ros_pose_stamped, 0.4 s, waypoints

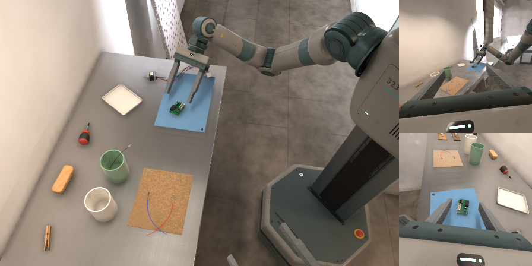R 453 -569 960, 69 33 -64, 44 -90 0, 84. L 626 29 1150, -12 -99 -7, -99 12 2, 128. Camera 834 91 1851, -32 -45 -83, -81 58 0
right_pose: {position: {x: 0.4531, y: -0.5691, z: 0.9604}, orientation: {x: -0.883, y: -0.202, z: -0.412, w: 0.095}}
right_gripper: {position: 0.0836}
left_pose: {position: {x: 0.6263, y: 0.0287, z: 1.1497}, orientation: {x: 0.490, y: -0.543, z: 0.449, w: 0.513}}
left_gripper: {position: 0.1280}

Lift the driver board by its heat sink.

right_pose: {position: {x: 0.4507, y: -0.5635, z: 0.9360}, orientation: {x: -0.882, y: -0.206, z: -0.412, w: 0.097}}
right_gripper: {position: 0.0496}
left_pose: {position: {x: 0.6262, y: 0.0287, z: 1.1497}, orientation: {x: 0.490, y: -0.543, z: 0.449, w: 0.513}}
